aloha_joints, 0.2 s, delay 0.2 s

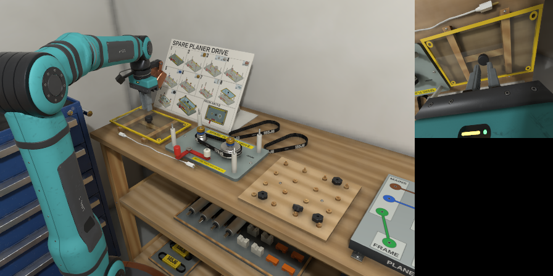R joints -17 -4 108 0 76 30, 584 157 88, 0 0 -100, 22 98 0, 16. Camera -297 -589 612, 75 42 -51, 46 -89 -5
[-0.292, -0.078, 1.883, -0.003, 1.331, 0.516, 0.14]

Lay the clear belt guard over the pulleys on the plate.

[-0.292, -0.071, 1.931, -0.003, 1.276, 0.516, 0.47]
